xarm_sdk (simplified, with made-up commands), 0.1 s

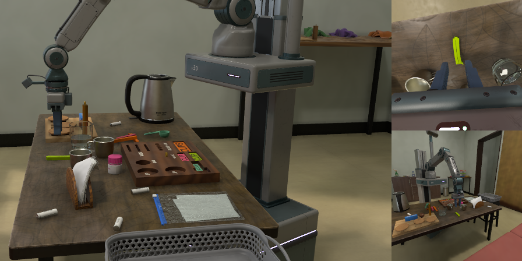R 644 -147 100, 0 0 -100, -48 -87 0, 30. Base. Camera 1274 1296 512, -61 -75 -26, -78 63 4
arm.set_servo_cartesian([643.7, -146.9, 99.9, -179.9, -0.1, -29.0])
arm.set_gripper_position(232)
base.move(0.0, 0.0, 0.0)

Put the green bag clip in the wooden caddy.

arm.set_servo_cartesian([644.4, -147.6, 85.8, -179.9, -0.1, -29.0])
